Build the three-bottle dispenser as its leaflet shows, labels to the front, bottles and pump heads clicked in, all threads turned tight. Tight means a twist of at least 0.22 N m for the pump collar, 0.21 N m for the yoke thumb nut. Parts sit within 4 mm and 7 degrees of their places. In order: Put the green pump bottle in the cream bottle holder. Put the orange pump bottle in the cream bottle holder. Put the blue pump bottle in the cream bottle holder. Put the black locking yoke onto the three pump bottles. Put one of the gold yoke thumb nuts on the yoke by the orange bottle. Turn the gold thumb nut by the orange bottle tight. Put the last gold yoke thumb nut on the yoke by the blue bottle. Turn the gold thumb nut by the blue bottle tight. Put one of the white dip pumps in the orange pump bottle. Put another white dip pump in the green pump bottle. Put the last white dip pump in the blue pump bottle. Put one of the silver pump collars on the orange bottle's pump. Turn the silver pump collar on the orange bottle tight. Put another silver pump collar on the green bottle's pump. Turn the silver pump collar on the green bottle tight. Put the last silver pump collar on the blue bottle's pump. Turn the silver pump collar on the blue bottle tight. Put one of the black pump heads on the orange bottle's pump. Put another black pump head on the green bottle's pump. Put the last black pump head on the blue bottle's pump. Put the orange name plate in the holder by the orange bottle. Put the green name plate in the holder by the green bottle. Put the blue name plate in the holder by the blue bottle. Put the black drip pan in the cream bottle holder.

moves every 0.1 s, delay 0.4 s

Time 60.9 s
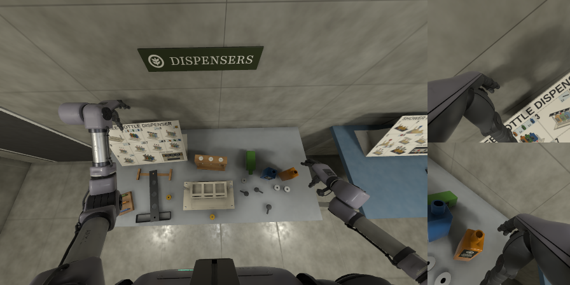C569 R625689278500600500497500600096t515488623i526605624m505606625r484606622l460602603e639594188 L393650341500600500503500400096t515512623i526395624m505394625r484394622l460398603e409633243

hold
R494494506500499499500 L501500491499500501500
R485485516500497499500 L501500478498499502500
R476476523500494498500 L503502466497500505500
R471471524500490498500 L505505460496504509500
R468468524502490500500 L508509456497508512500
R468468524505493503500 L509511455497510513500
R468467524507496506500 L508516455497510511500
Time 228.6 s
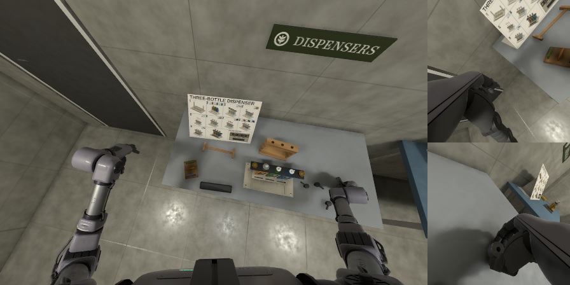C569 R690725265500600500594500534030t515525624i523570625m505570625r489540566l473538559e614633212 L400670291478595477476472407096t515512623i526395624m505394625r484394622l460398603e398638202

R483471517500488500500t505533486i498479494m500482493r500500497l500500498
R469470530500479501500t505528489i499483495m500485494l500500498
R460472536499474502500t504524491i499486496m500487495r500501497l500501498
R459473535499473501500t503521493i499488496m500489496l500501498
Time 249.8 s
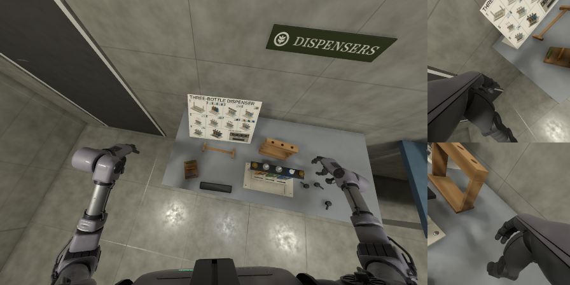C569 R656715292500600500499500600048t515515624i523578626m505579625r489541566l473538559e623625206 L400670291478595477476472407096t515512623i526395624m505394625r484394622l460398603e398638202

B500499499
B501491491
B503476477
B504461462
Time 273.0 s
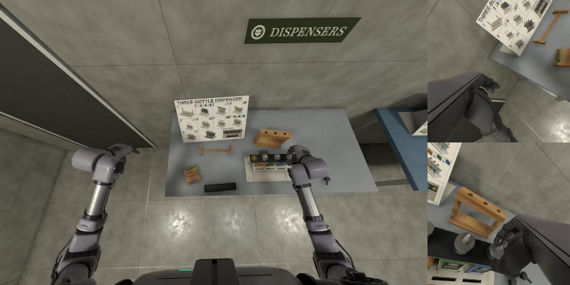C569 R607690303500600500530500595031t511523624i522569626m505569625r488543556l472540551e598643197 L400670291478595477476472407096t515512623i526395624m505394625r484394622l460398603e398638202

R500499500t501501500r500500503l500499503
R500491500l500499502
R502482499500501500500
R515479497500504500500
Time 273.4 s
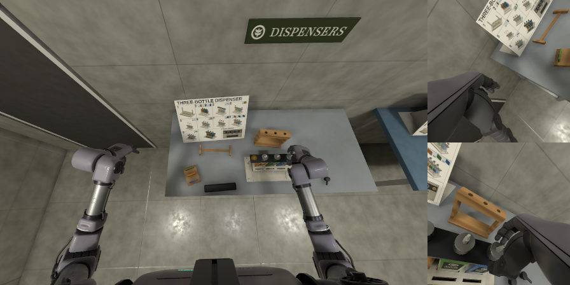C569 R607690303500600500530500595043t514517625i523576625m505575625r489540564l473539557e598643197 L400670291478595477476472407096t515512623i526395624m505394625r484394622l460398603e398638202

R530482494500507500500
R544492491500510500500
R550505489500511500500
R549518490500511500500
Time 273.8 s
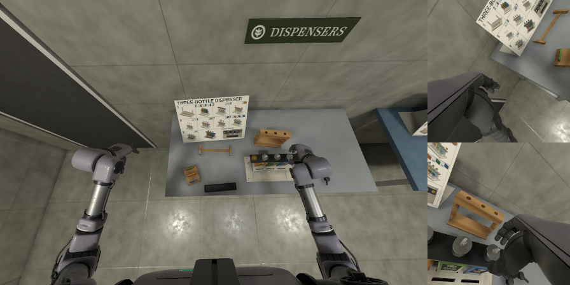C569 R608685302500600501532500595042t515518624i523576625m505575625r489540566l473538559e600642197 L400670291478595477476472407096t515512623i526395624m505394625r484394622l460398603e398638202

R545529491500511500500
R539538492500510500500
R534543492500509499500
R526546494500506499500
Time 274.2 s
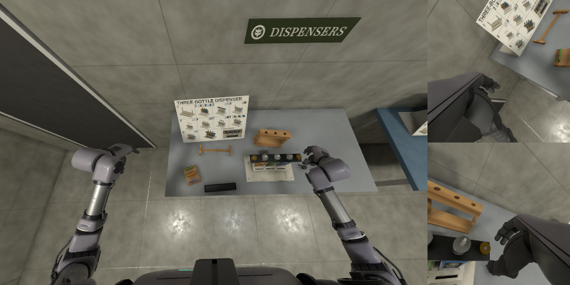C569 R627684298500600500545500589042t515518624i523576625m505575625r489540566l473538559e618629194 L400670291479595477476472407096t515512623i526395624m505394625r484394622l460398603e398638202

R516546496500504499500
R507539499
R501528500
R499514501
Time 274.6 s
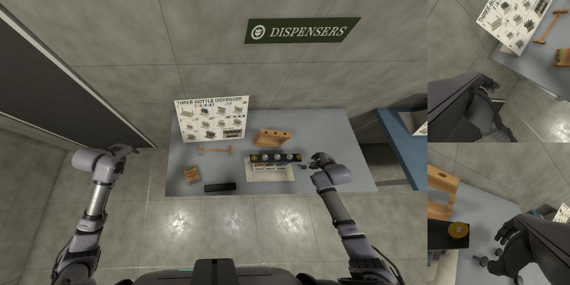C569 R643700295500600500557500582042t515518624i523576625m505575625r489540566l473538559e617630196 L400670291478595477476472407096t515512623i526395624m505394625r484394622l460398603e398638202

R499505500
hold
hold
hold
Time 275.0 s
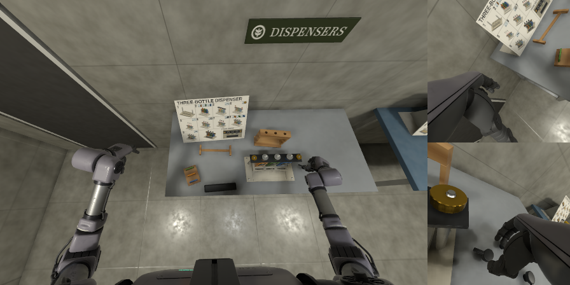C569 R646715294500600500559500581042t515518624i523576625m505575625r489540566l473538559e609637201 L400670291478595477476472407096t515512623i526395624m505394625r484394622l460398603e398638202

hold
R499500501
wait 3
R500508500
R499516500
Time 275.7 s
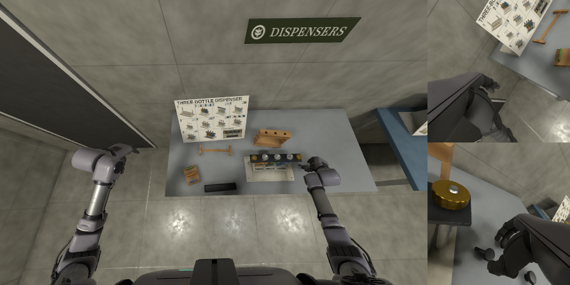C569 R646715294500600500559500581042t515518624i523576625m505575625r489540566l473538559e607638202 L400670291478595477476472407096t515512623i526395624m505394625r484394622l460398603e398638202

R499519500
R500516500t500502500i500498500m500498500
R500509500t500505500i499495500m500494500
R500504499t500509500i499491500m500491500
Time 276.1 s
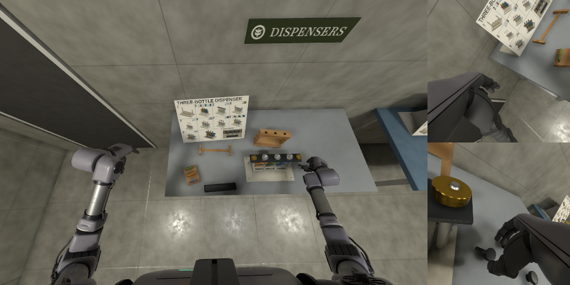C569 R646717295500600500559500581042t515518624i523576625m505575625r489540566l473538559e607639202 L400670291478595477476472407096t515512623i526395624m505394625r484394622l460398603e398638202

Rt500511500i499490500m500490500
Rt500511500i499494500m500494500
Rt500504500i499494500m500494500
Rt501508498i500495499m500495498
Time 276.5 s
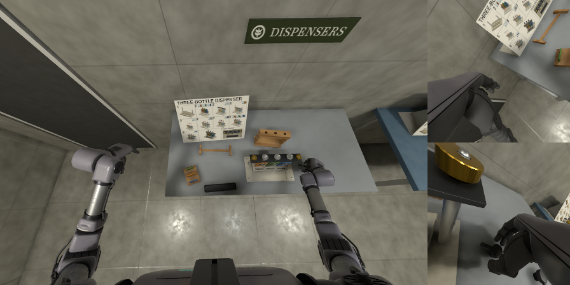C569 R646723295500600500559500581036t515521624i523572625m505571626r489540566l473538559e603641206 L400670291478595477476472407096t515512623i526395624m505394625r484394622l460398603e398638202

Rt503525490i499486495m500487493r500500498l500500498
R500498500t505540481i498480492m500481490r500500497
R500487500t505538482m500482491l500500497
R500474500t505540481i498479492m500480491r500500497
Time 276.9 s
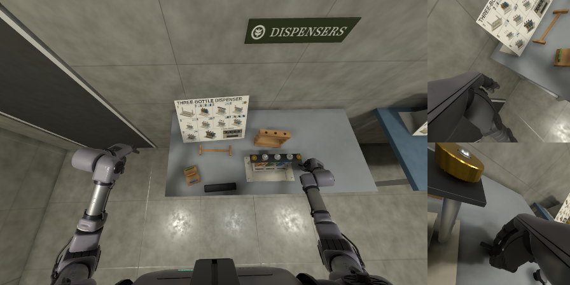C569 R646723294500600500559500581022t515528625i522565626m505565626r489540566l473538559e603641206 L400670291478595477476472407096t515512623i526395624m505394625r484394622l460398603e398638202

R501460500t505539481r500500497l500500498
R499449501500498500500t505537482m500481491l500500498
R490444501500491500500t505534485i498481493m500482492r500500497l500500498
R479446502499483501500t505532486i499482493m500483492l500501498
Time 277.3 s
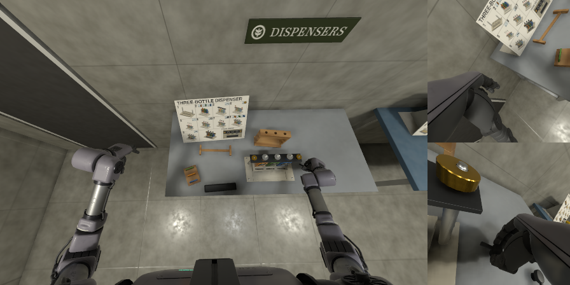C569 R646719294500600500559500581019t515530624i522564625m505564625r489540563l473538557e604641204 L400670291478595477476472407096t515512623i526395624m505394625r484394622l460398603e398638202

R467453503499474501500t505530488i499483494m500484493r500501497l500501498
R459458504500466501500t504528489i499484495l500501498
R453464504500462501500i499485495m500485494r500501498l500501498
R451469505500460501500t503527490m500486494r500501499
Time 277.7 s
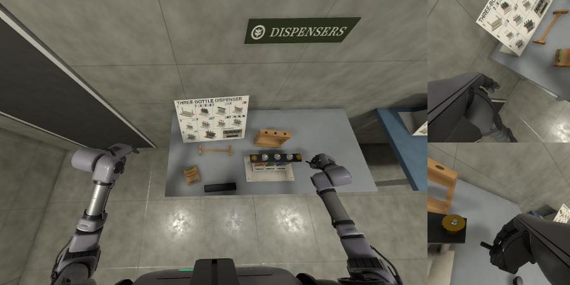C569 R643698295501600500552499585019t514530624i522564625m505564625r489540559l473538554e616631196 L400670291479595477476472407096t515512623i526395624m505394625r484394622l460398603e398638202

R448473506500458501500t503526490r500501499l500501499
R447476505500457500500r500502499
R447481505499456500500
R447486506499456501500
